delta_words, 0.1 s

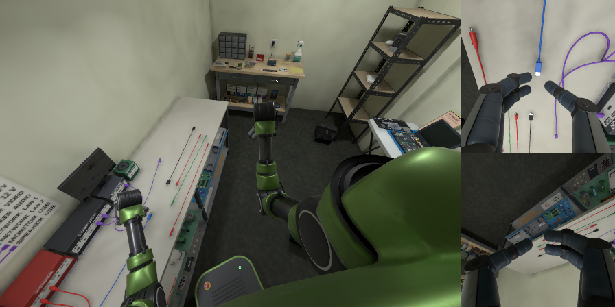R 125 555 581, -22 96 20, -68 0 -73, 16, tips 0 -17 130, 12 16 131, -12 16 131. L -460 795 273, 1 100 8, -98 -1 17, 20, tips 0 19 145, 12 -18 147, -12 -18 146. Base. Head -24 50. Camera 1756, 0 77 64, 100 0 0

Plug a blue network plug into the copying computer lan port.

R right 0 tipaway 0 close 1t500500500i500501500m500501500 L left 1 down 29 away 2 tipaway 0 open 4t500502500i500499500m500498500 B500500500
